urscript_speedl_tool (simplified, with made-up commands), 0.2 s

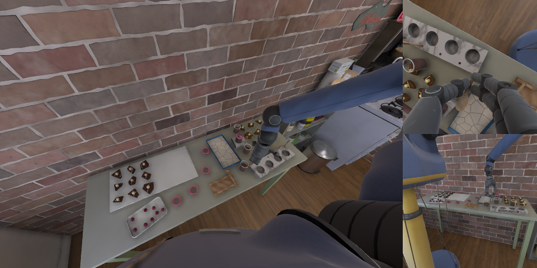R 333 744 448, 13 98 14, -63 19 -75, 0, tips 0 -11 176, 15 11 178, -15 11 179. Base. Camera 884, 0 76 65, 100 0 0

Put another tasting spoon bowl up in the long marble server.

speedl(in_tool([0.046, -0.089, 0.021, 0.12, -0.41, 0.05]), a=5)
rq_move(254)
set_thumb([0.000, 0.000, 0.000])
set_index([0.000, 0.000, 0.000])
set_middle([0.000, 0.000, 0.000])
set_base([0.000, 0.000, 0.00])
